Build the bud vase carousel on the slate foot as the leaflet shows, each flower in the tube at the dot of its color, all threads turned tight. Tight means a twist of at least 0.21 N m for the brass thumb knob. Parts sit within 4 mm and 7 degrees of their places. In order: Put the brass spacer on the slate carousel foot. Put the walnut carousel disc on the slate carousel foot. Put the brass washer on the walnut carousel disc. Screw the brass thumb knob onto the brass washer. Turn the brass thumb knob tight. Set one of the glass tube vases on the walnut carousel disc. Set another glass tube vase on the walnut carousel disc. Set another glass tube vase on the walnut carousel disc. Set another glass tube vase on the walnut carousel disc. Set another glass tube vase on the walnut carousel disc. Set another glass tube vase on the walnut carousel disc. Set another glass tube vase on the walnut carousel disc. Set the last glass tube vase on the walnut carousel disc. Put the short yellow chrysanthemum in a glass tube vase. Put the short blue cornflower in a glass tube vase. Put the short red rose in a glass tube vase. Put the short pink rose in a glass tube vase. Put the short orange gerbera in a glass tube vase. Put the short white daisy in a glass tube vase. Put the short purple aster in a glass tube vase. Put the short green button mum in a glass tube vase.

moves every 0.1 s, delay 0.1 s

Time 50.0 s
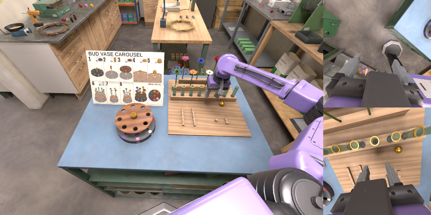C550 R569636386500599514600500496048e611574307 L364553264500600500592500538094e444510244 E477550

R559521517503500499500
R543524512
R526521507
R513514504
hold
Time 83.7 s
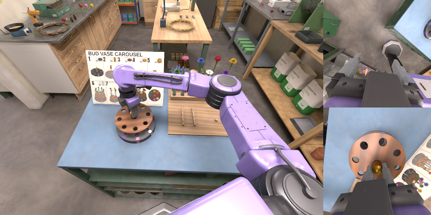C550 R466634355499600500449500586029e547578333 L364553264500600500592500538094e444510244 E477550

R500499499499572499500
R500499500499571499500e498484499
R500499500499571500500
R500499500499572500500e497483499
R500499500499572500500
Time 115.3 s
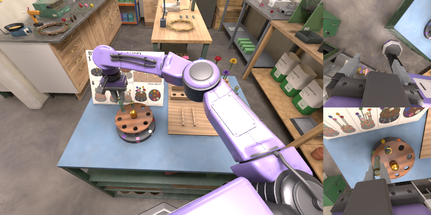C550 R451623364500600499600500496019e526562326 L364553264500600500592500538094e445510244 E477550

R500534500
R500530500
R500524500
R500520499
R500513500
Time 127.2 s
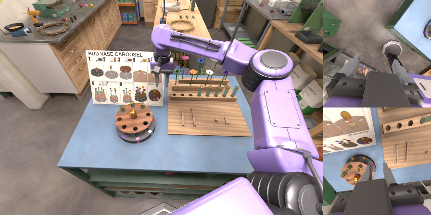C550 R503612381500600499600500497034e569558330 L364553264500600500592500538094e444510244 E477550

R565516527e531513493
R565516527e528515493
R565516527
R565516528
R565516527
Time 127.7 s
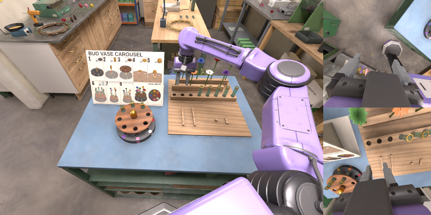C550 R528618392500600499600500497034e581563327 L364553264500600500592500538094e444510244 E477550

R563518526
R560520525501500500500
R547523519e507514499
R532523513
R517517507
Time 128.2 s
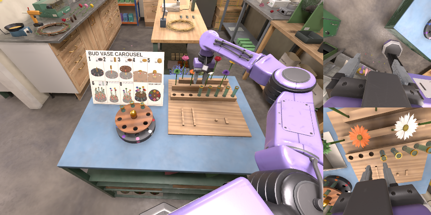C550 R552626402499600499600501497034e586567326 L364553264500600500592500538094e444510244 E477550

R508510503
R503504501
hold
hold
hold
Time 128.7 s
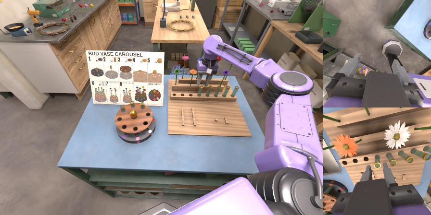C550 R556630404500600500600500497034e587570326 L364553264500600500592500538094e445510244 E477550

hold
R500510500
R500519499
R500526499
R500525499
R500518500
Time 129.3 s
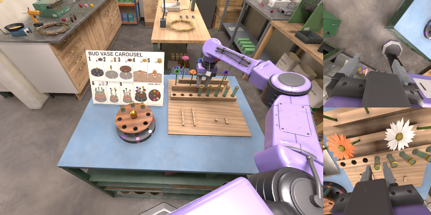C550 R556635403500600500600500497034e587571326 L364553264500600500592500538094e445510244 E477550

hold
hold
R499501499500500500480
hold
hold
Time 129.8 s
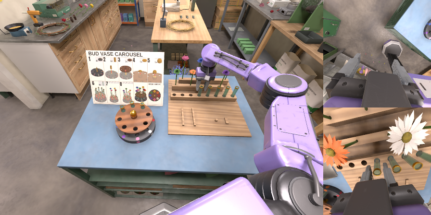C550 R556639403500600500600500497031e587573326 L364553264500600500592500538094e444510244 E477550

R500500500
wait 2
R500484500
R499466500e502491498
R496447499
R492437495
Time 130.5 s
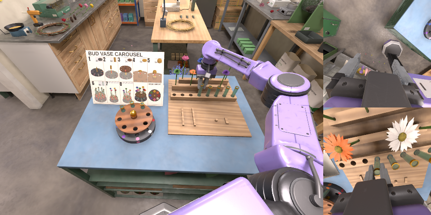C550 R556633403500600500600500497019e587571326 L364553264500600500592500538094e444510244 E477550

R480435489
R467441483
R453453477e493480500
R443466472e490484502
R437477469e487486503
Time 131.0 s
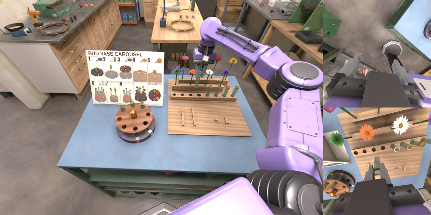C550 R545611398500600500600500497019e586562325 L364553264500600500592500538094e444510244 E477550

R435484468e484487504
R434488467e479487506
R433489467e476487506
R433490466e473487506
R433489466e468485506
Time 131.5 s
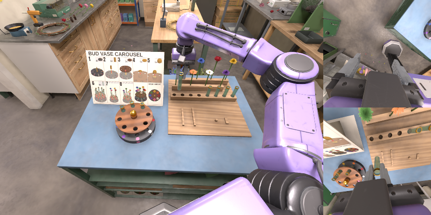C550 R519605386500600500600500497019e580557327 L364553264500600500592500538094e444510244 E477550

R433489466e466486505
R433490466499501500500e461487505
R433490467e457488504
R433490467e456488501
R433490467e452488499
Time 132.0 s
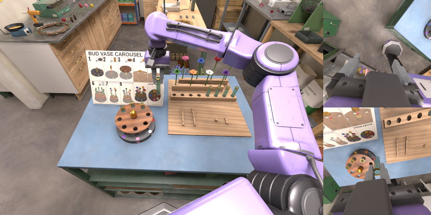C550 R493601373501600499600499496019e566552329 L364553264500600500592500538094e445510244 E477550

R433490467e450490497
R433491466e448491494
R433494467e446494492
R434503467e446499490
R437515469e448506490
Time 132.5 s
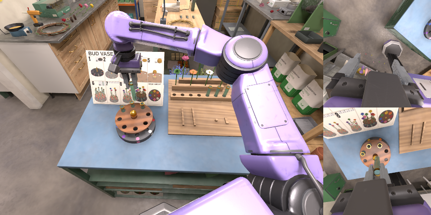C550 R467597360501600499600499496019e546548328 L364553264500600500592500538094e445510244 E477550

R448533474e458515494
R461547481e469522498
R476551488e482524502
R488544494
R496530498
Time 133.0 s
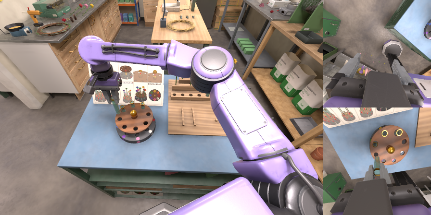C550 R450611351501600499600499496019e529553325 L364553264500600500592500538094e445510244 E477550

R499516499
hold
R500502500
hold
hold
hold
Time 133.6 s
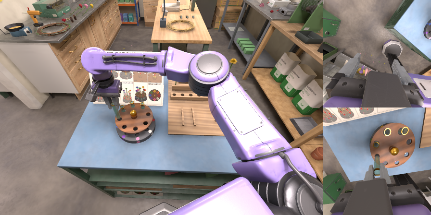C550 R449617351500600499600500496019e528556326 L364553264500600500592500538094e445510244 E477550

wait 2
R500506499
R501512500
R501519500
R501523500501500501500
R500530500e501516505
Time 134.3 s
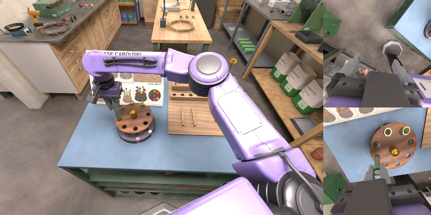C550 R449620351500600499600500496019e528557326 L364553264500600500592500538094e445510244 E477550

R500535500
R500534500500500500500
R500530500
R500524500
R500520499
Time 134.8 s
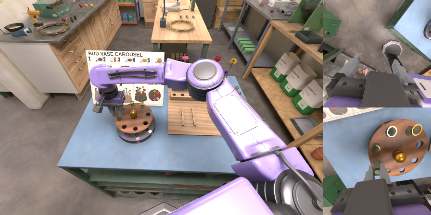C550 R449632351500600500600500496019e528563328 L364553264500600500592500538094e445510244 E477550

hold
R500508500
R500503500
hold
hold
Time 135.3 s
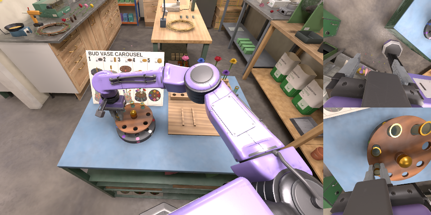C550 R449638351500600500600500496019e527565328 L364553264500600500592500538094e444510244 E477550

R500500500500500500515
hold
hold
hold
R500491500
R500475500
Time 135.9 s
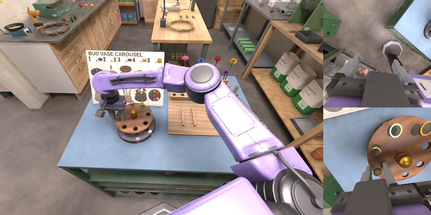C550 R449638351500600500600500496034e528565328 L364553264500600500592500538094e445510244 E477550

R502456501e506480498
R505441502e510474497
R515436505e517470498
R527438510e527471500
R542451517e540476503
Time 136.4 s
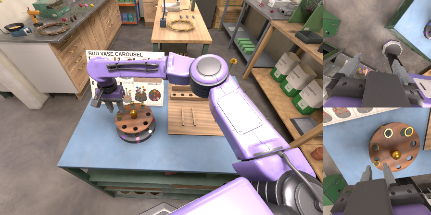C550 R450622352500600500600500496034e530558327 L364553264500600500592500538094e445510244 E477550

R555468524e548486507
R564486528e555494508
R568499529e558501507
R570507530e557506505
R570510529e556509502
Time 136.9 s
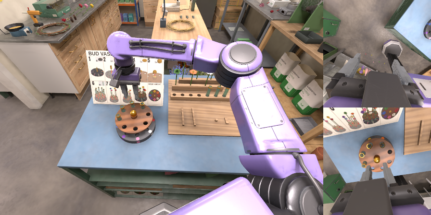C550 R470609360499600500600501496034e549552330 L364553264500600500592500538094e444510244 E477550

R570511529e554511499
R570512529e552512496
R570512529e548512494
R570512529e545513492
R569512529e541513491
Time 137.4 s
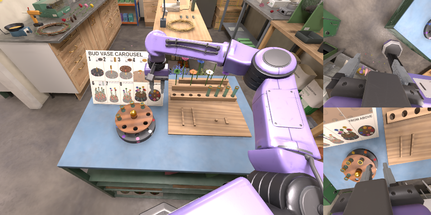C550 R497613372499600500600501496034e570556329 L364553264500600500592500538094e444510244 E477550

R569512529e538514490
R569511529e535514489
R569511530e531514489
R570511530
R569512529
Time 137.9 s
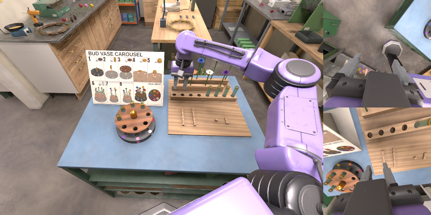C550 R524618384499600500600501496034e585561325 L364553264500600500592500538094e444510244 E477550

R570511529
R569511529501500500500
R569512529e512511495
R568515529e508513497
R559518525e503512500
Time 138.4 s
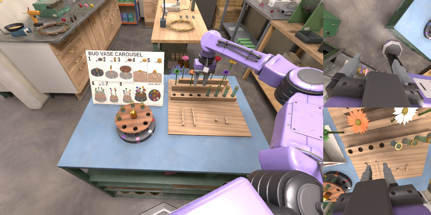C550 R551622395499600500600501496034e593565322 L364553264500600500592500538094e444510244 E477550

R544521519e501512500
R527519511
R514513506
hold
hold
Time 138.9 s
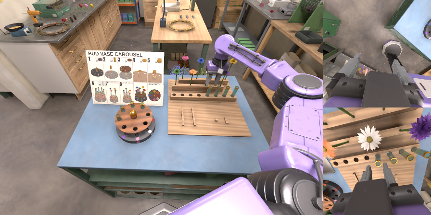C550 R568630402499600500600501496034e593570322 L364553264500600500592500538094e444510244 E477550

hold
R500501500
hold
hold
hold
hold
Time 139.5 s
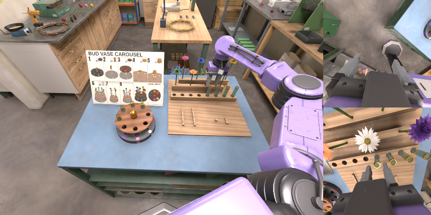C550 R569630402499600500600501496034e593570322 L364553264500600500592500538094e444510244 E477550

R500509500
R500518500
R500525500
R500525500
R500518500
hold
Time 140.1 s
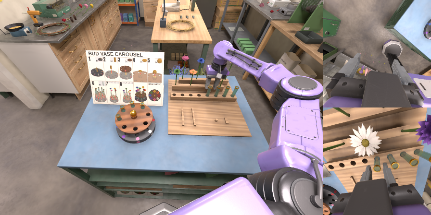C550 R569637403499600500600501496034e593572323 L364553264500600500592500538094e444510244 E477550

hold
R500501500500500500480
hold
hold
hold
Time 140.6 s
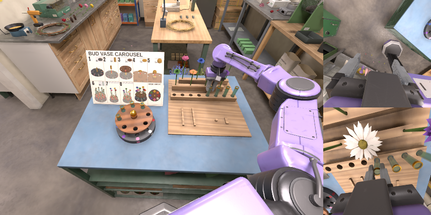C550 R569639403500600500600500496019e593572323 L364553264500600500592500538094e444510244 E477550

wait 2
R499484500
R499467499
R496448498
R491438494e502483497
R478439488e501482497
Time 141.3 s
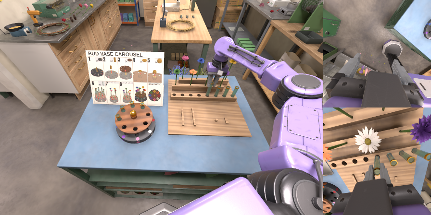C550 R568629402499600500600501496019e593570322 L364553264500600500592500538094e444510244 E477550

R465447481
R452463475
R442477470
R437489467e495490501
R434496465e492492503
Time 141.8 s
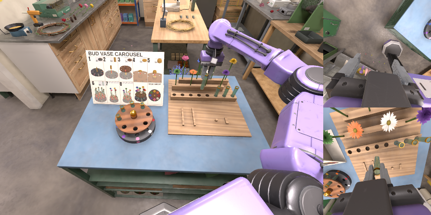C550 R552612394500600501600500496019e593563321 L364553264500600500592500538094e444510244 E477550

R434501465e488494506
R434503465e484493508
R434503465e481493509
R434503465e477492510
R433503465e472491511
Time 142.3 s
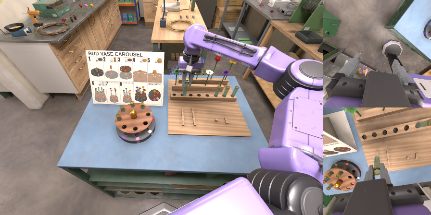C550 R527612381500600500600500496019e589560323 L364553264500600500592500538094e444510244 E477550

R433503465e468491512
R433503465e465490511
R434503465e461491511
R435503465e459490509
R437504467e457493508
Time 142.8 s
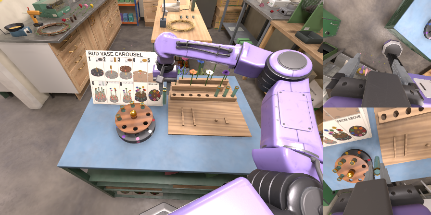C550 R500613368500600500600500496019e576556328 L364553264500600500592500538094e445510244 E477550

R448508473e464496506
R462511480e472501505
R478510488
R490507494
hold
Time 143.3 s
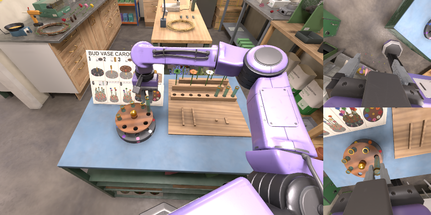C550 R484616359500600500600500496019e563554330 L364553264500600500592500538094e445510244 E477550

R499501499
hold
hold
hold
hold
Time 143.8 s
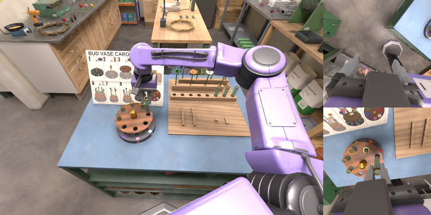C550 R483617358499600500600501496019e562555330 L364553264500600500592500538094e445510244 E477550

hold
R501506500
R501513500499500500500
R501519500
R500523500
R500530500e500515504
